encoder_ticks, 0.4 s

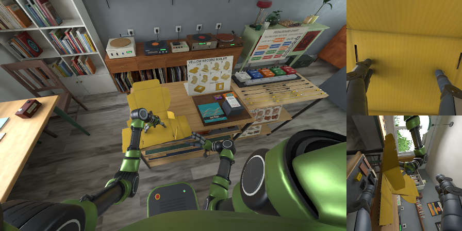R joints 37 -17 105 58 -97 -97, 401 -179 63, 45 88 15, -7 -13 99, 126, tips 0 -75 146, 12 74 147, -12 74 147. L joints -14 13 96 35 -90 112, 550 46 17, 9 2 -100, 7 -100 -1, 126, tips 0 75 145, 12 -74 147, -12 -74 147. Torso joints 638. Base. Head -10 54. Camera 103 -13 774, 58 -10 -81, -17 -99 0
2472,1860,3237,2706,939,942,126,0,-75,146,12,74,147,-12,74,147,1890,2196,3143,2450,1021,3327,126,0,75,145,12,-74,147,-12,-74,147,638,0,0,2048,1935,2662

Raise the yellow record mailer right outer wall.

2382,1886,3176,2753,1055,972,126,0,-75,146,12,74,147,-12,74,147,1889,2191,3136,2451,1028,3319,117,0,71,148,12,-74,147,-12,-60,151,637,0,0,2048,1936,2662
